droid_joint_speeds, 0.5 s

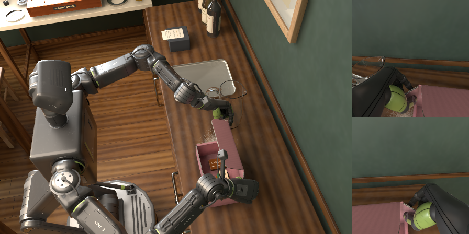R joints 85 54 -67 88 69 -62 68, 635 -267 176, 23 50 -84, 92 -39 1, 0, tips 15 34 123, 17 54 123, 7 44 65, -10 42 60, -21 40 53. L joints 97 18 -85 85 54 -73 110, 627 -20 180, 26 -48 -83, -89 -45 -2, 1, tips 14 -34 124, 16 -56 124, 7 -44 67, -10 -41 61, -21 -40 54. Torso joints 374. Base. Camera 384 -753 1243, 4 60 -80, 99 -14 -6

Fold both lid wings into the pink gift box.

[-0.05, 0.06, -0.07, 0.41, -0.62, -0.12, 1.18, 0.90, -0.003, -0.015, 0.004, -0.002, 0.012, 0.003, 0.000, -0.001, 0.014, 0.000, -0.003, 0.018, 0.000, -0.003, 0.012, -0.02, -0.15, -0.06, 0.13, -0.38, -0.42, 0.90, 0.92, -0.001, 0.005, 0.002, 0.000, -0.005, 0.002, -0.002, 0.000, 0.008, -0.001, 0.001, 0.009, -0.001, 0.002, 0.009, -0.001, 0.000, 0.000, 0.000]
